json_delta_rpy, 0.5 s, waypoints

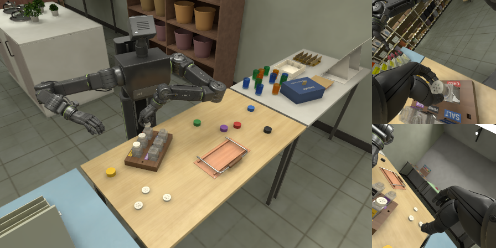R 399 -361 252, 39 32 -87, 66 56 50, 55, tips 13 6 105, 18 73 106, 3 73 105, -10 73 102, -23 75 92. L 295 -94 128, 1 0 -100, 11 99 0, 29, tips 13 -18 104, 20 -60 105, 6 -60 105, -8 -36 47, -18 -35 43. Base. Camera 1330 -464 970, -68 40 -61, 49 87 2

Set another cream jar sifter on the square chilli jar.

{"right": {"position": {"x": 0.0, "y": -0.2, "z": -0.1}, "thumb": {"thumb_x": 0.0, "thumb_y": 0.1, "thumb_z": 0.0}, "index": {"index_x": 0.0, "index_y": -0.2, "index_z": 0.0}, "middle": {"middle_x": 0.0, "middle_y": -0.2, "middle_z": 0.0}, "ring": {"ring_x": 0.0, "ring_y": -0.2, "ring_z": 0.0}, "little": {"little_x": 0.1, "little_y": 0.0, "little_z": 0.2}}, "left": {"position": {"x": 0.1, "y": -0.2, "z": -20.2}, "grip": 0.17, "thumb": {"thumb_x": 1.8, "thumb_y": -18.1, "thumb_z": -5.0}, "index": {"index_x": -1.2, "index_y": 9.8, "index_z": -2.8}, "middle": {"middle_x": 0.0, "middle_y": 9.0, "middle_z": -3.0}, "ring": {"ring_x": -0.1, "ring_y": -0.1, "ring_z": -0.1}, "little": {"little_x": 0.7, "little_y": 0.7, "little_z": 0.5}}, "base": {"forward": 0.0, "left": 0.1, "turn_left": 0.0}}
